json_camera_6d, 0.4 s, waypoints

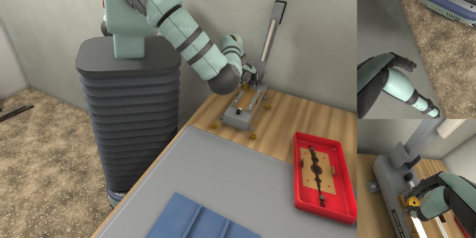R 288 -149 1018, -4 76 65, 100 3 3, 15, tips 13 26 104, 20 52 105, 6 56 105. L -349 -144 1511, -75 38 55, -66 -49 -57, 81, tips 13 10 103, 18 -89 104, 3 -89 105. Base. Camera 1366, 3 -77 -64
{"right": {"position": [0.288, -0.149, 1.018], "rotation": [0.001, -0.646, 0.763, 0.999, 0.034, 0.027], "gripper": 0.015, "thumb": [0.013, 0.026, 0.104], "index": [0.020, 0.052, 0.105], "middle": [0.006, 0.056, 0.105]}, "left": {"position": [-0.349, -0.144, 1.511], "rotation": [-0.051, 0.786, -0.616, -0.665, -0.487, -0.567], "gripper": 0.081, "thumb": [0.013, 0.010, 0.103], "index": [0.018, -0.089, 0.104], "middle": [0.003, -0.089, 0.105]}, "base": [0.000, 0.000, 0.000]}

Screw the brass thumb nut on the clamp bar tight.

{"right": {"position": [0.289, -0.147, 1.017], "rotation": [0.609, -0.492, 0.622, 0.793, 0.410, -0.451], "gripper": 0.001, "thumb": [0.013, 0.049, 0.095], "index": [0.018, 0.043, 0.102], "middle": [0.005, 0.043, 0.100]}, "left": {"position": [-0.350, -0.144, 1.510], "rotation": [-0.051, 0.787, -0.615, -0.665, -0.486, -0.567], "gripper": 0.081, "thumb": [0.013, 0.010, 0.103], "index": [0.018, -0.089, 0.104], "middle": [0.003, -0.089, 0.105]}, "base": [0.000, 0.000, 0.000]}
